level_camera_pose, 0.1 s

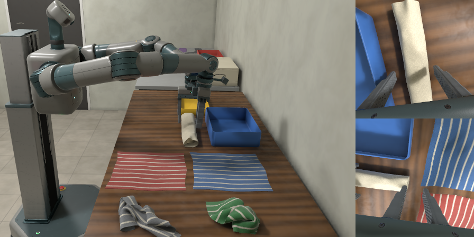R 101 548 1317, -9 100 0, 0 0 -100, 40. L 76 616 1510, 0 100 0, -100 0 0, 94. Base. Camera 676, 1 37 93, 100 -2 0
R525637579491600500500500400040 L519654627500600500400500500094 B500500500

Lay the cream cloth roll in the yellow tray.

L519660627
